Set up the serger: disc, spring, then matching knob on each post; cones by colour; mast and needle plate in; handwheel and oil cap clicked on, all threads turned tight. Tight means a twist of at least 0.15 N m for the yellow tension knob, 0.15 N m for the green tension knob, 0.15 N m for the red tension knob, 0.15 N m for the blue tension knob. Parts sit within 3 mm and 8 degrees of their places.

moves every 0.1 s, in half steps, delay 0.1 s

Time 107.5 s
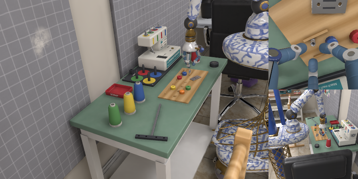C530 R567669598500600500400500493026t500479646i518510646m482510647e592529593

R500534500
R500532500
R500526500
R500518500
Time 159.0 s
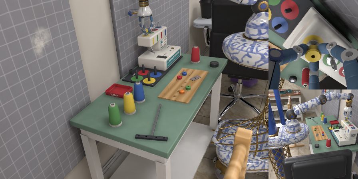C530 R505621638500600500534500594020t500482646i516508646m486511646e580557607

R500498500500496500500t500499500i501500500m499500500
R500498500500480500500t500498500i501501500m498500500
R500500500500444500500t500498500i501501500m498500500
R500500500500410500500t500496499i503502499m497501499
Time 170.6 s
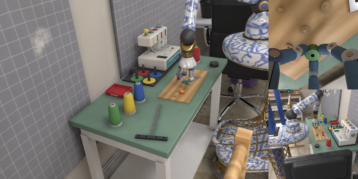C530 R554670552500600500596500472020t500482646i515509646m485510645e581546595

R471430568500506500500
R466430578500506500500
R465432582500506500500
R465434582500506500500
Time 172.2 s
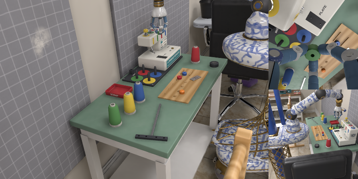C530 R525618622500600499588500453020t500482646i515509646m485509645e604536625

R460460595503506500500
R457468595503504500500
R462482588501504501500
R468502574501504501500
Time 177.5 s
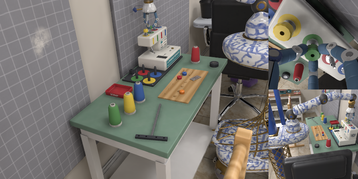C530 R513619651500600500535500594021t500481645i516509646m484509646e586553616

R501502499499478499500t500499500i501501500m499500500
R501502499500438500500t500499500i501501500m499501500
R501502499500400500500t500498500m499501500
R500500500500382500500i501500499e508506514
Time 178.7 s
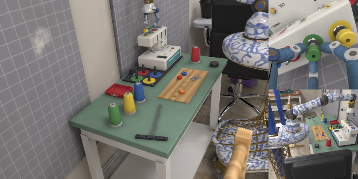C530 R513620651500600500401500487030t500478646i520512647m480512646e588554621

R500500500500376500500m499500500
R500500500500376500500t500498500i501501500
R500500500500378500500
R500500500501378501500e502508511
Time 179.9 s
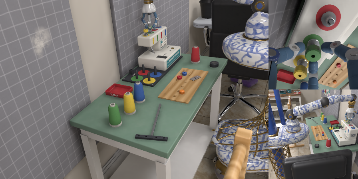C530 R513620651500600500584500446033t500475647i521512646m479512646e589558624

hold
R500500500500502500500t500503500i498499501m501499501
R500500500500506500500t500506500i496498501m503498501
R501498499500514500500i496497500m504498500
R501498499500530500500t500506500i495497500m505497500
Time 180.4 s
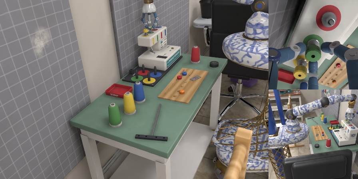C530 R513620651500600500583500444029t500478647i520512647m480511647e590558624

R500500500500566500500t500501500i495497500m505497500
R501500501500600500500t500503499i498499499m502499499e497500500
R501500501499616499500t500511495i487493493m512493493
R501502501499620499500t500520490i477487485m522487486
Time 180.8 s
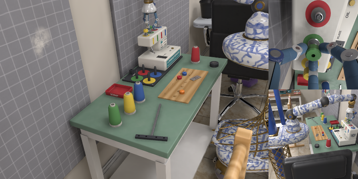C530 R513619651500600500551500414024t500480648i517510648m483510648e590557624

R501500499500620500500t500525486i471483479m529483479
R501498499500620500500m528484480
R501498499500620500500i472483480
R501498499500622500500t500523487i473483480
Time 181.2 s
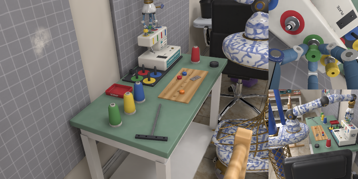C530 R513620651500600500468500405020t500482646i515510646m484508646e589556623

R501498499499622501500
R500498500497620500500
R500498500499620499500e499504496
R500498500500622500500
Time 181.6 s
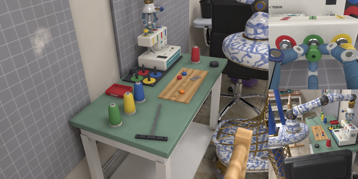C530 R513620651500600500407500464020t500482646i516509646m484509646e589555621

R500498500500622500500
R500498500500620500500
R500498500500620500500
R500498500499620501500
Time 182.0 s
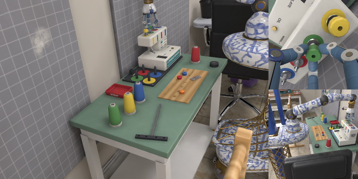C530 R513620651500600500412500548020t500482646i516509646m484509646e588554620

R500498500499622501500
R500498500500622500500
R500498500500620500500m528486481
R501498501500612500500
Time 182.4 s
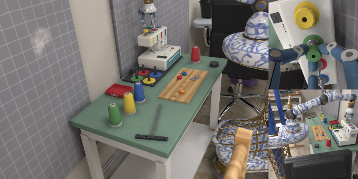C530 R513620651500600500481500598020t500482646i516509646m484509646e587553618

R501498501500572500500
R500498503500528500500
Rt500520489i475485483m525487484
R501498501500500500500t500517491i478487486m521489487
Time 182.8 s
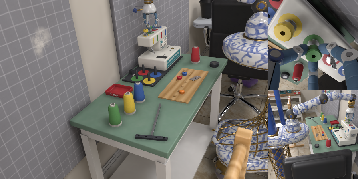C530 R513620651500600500534500594020t500482646i516509646m484509646e587553617

Rt500520490i476485484m524488485
Rt500522488i473484481m526486483
Rt500517492i479487487m520490488
R500498500500502500500t500506498i492495497m507496497
Rt500499500i501500500m499500500
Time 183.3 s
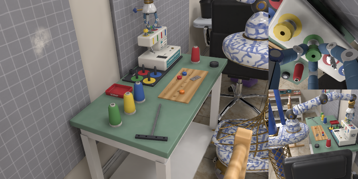C530 R513620651500600500534500594020t500482646i516509646m484509646e587553617

R500498500500496500500t500499500i501501500m499501500
R501500501500480500500t500499499i501501499m499501499
R501500501500440500500t500498499i501501499m499501499
R500500500500400500500t500497500i503502500m497502500
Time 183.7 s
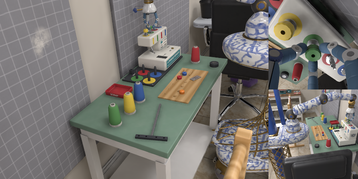C530 R513620651500600500529500596025t500479647i518510647m482510646e587553617

R499500499500382500500t500497500e508508512
R499500499500378500500i502501500m499501500
R501498501501378501500m499501500
R500500500501378501500
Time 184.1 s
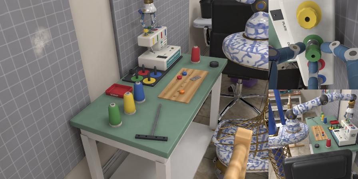C530 R513620651500600500453500588031t500476647i521512647m480511646e587554619

R501500499500378500500
R501500499501378499500
R500500500501376499500
R500498500500376500500
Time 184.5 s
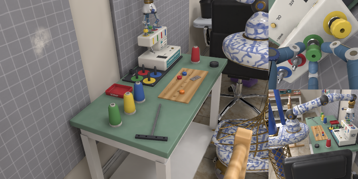C530 R513620651500600500402500520032t500476647i521512646m479512646e588554620

R500500500500378500500
R500500500501378501500
R501500499501378501500
R501498499500378500500e505510511
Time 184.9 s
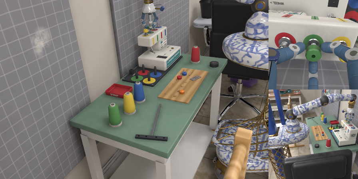C530 R513620651500600500423500436032t500476647i521512646m479512646e589555622

R500498500500378500500
R499500501500378500500
R500500500501376501500
R501500499501376501500
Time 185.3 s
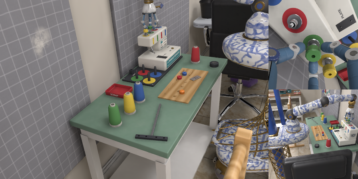C530 R513620651500600499500499400032t500476647i521512646m479512646e589557623

R500500500501378501500
R500500500501386499500
R500500500500428500500
R500500500500472500500
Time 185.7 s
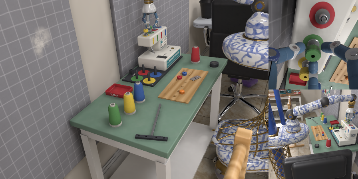C530 R513620651500600500577500436032t500476647i521512646m479512646e590558624

hold
hold
R500498500500502500500t500503500i498499500m501499500
R500498500500506500500t500505500i496498500m503498500
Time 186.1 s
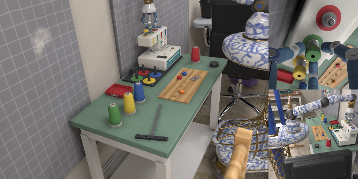C530 R513620651500600500584500446032t500476647i521512646m479512646e590558624

R500498500500514500500t500505500
R500500500500530500500t500505500i496498500m503498500
R500500500500566500500t500499500i496498500m503498501
R501500499500600500500t500499500i500500499m503498501
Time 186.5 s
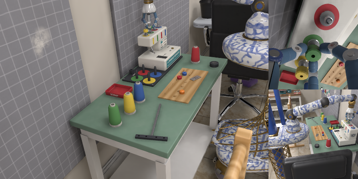C530 R513620651500600500577500437025t500480647i518510647m482510646e589558624

R501500499500616500500t500507497i493497497m506497497
R500500500500620500500t500516493i482490490m516490490e500496500
R500500500500620500500t500524488i474485483m525484482
R500498500500620500500t500524487i473484481m526483481
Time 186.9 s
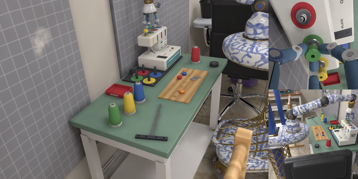C530 R513620651500600500511500401022t500481647i516509646m484511646e590557623

R500498500500622500500
R500498500499622501500
R501498501499620501500
R501498501499620499500m524482482
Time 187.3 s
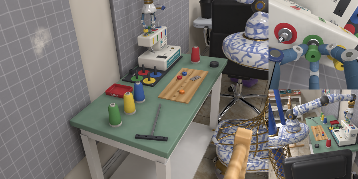C530 R513620651500600500431500428020t500482646i515509646m485511646e589555622

R501498501499622499500
R501498501500622500500
R501498501500620500500
R501498501500620500500e501498499
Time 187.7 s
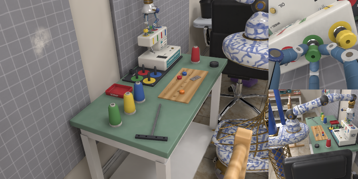C530 R513620651500600500400500507020t500482646i515510646m485511646e588555620

R501498501500620500500
R501498501499620501500
R503498500500622500500
R503498500500622500500
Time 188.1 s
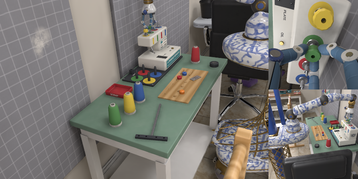C530 R513620651500600500441500581020t500482646i515509646m485511646e588554619

R503498500500620500500
R503498500500612500500
R503498500500572500500
R501498499500528500500
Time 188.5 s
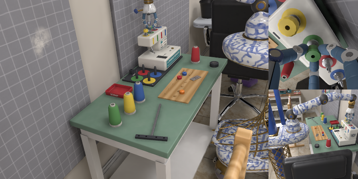C530 R513620651500600500522500598020t500482646i515509646m485511646e587553617

hold
hold
R503498500500500500500t500518491i480487487m518486488
R503498500500502500500t500506498i493495497m507495497
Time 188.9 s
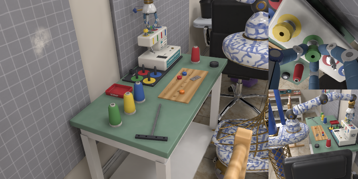C530 R513620651500600500534500594020t500482646i515509646m485511646e587553617

R501498499500494500500t500499500i500501500m499500500
R501498499500478500500t500499500i501501500m499501500
R500500500500440500500t500499499m499501499
R500500500501402499500t500498499i501500499m498501499
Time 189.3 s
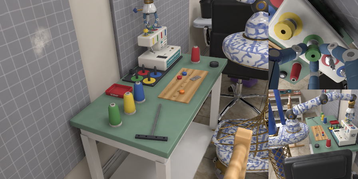C530 R513620651500600500524500597025t500479647i517511646m484512646e587553617

R500500500500382500500t500497499i502500499
R501500499500376500500i502500499m498501500
R503500500500376500500t500499500
R500500500500378500500i502501501m499500501
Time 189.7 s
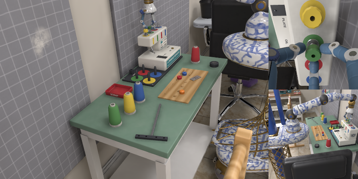C530 R513620651500600500443500582029t500476646i519512645m482513645e587554618

R499500499500378500500e508510512
R500500500501378501500m499500501
R501498501501378501500t500499500i501500500m499500500
R500498500500378500500i501500500m498499500
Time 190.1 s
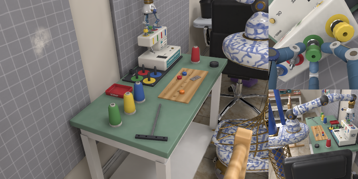C530 R513620651500600500400500509031t500476646i520512646m481513646e588555621

R500500500501378499500
R500500500500376500500
R501500499500376500500
R501500499501378501500
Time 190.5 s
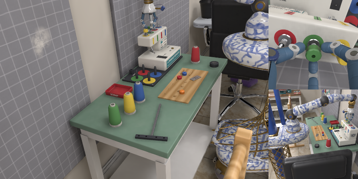C530 R513620651500600500431500428033t500476646i521512646m479512646e589556622

R500500500501378501500
R500498500501378501500
R500500500500378500500
R499498499500378500500e504512507
